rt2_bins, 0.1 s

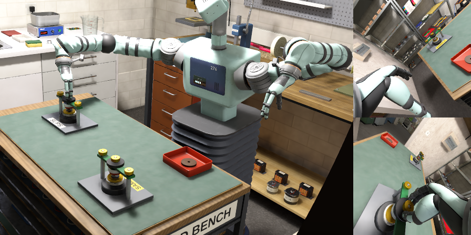R 563 -348 137, -1 0 -100, 56 83 -1, 22, tips 13 23 104, 20 57 105, 5 57 105. L 397 459 282, 0 0 -100, -100 0 0, 81, tips 13 10 103, 18 -89 104, 3 -90 105. Camera 1548 995 767, -72 -57 -40, -64 76 7

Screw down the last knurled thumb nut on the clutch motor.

0 128 128 128 127 128 86 238 128 129 128 128 127 128 128 127 128 128 128 128 128 128 128 0 128 128 128 128 128 128 128 128 128
